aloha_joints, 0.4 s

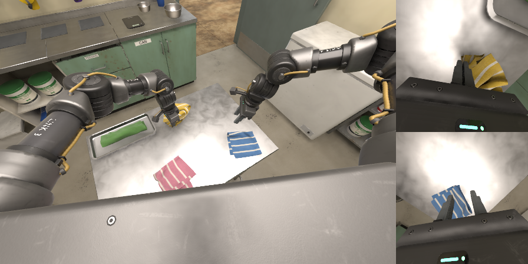R joints 97 42 -120 112 -51 -4 82, 490 -237 986, 9 21 -97, 96 -27 3, 39. L joints 77 4 -106 62 -69 -4 88, 565 87 873, 0 -1 -100, 87 49 0, 2. Torso joints 856. Base. Head -7 60. Camera 116 3 1536, 49 -7 -87, -12 -99 1
[1.337, 0.069, -1.855, 1.085, -1.198, -0.073, 1.543, 0.02, 1.696, 0.732, -2.098, 1.956, -0.887, -0.069, 1.432, 0.36, 0.856, 0.000, 0.000, 0.000, -0.122, 1.050]

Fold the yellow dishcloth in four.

[1.367, 0.083, -1.828, 1.146, -1.240, -0.076, 1.583, 0.01, 1.695, 0.732, -2.098, 1.956, -0.887, -0.069, 1.432, 0.36, 0.856, 0.000, 0.000, 0.000, -0.121, 1.050]
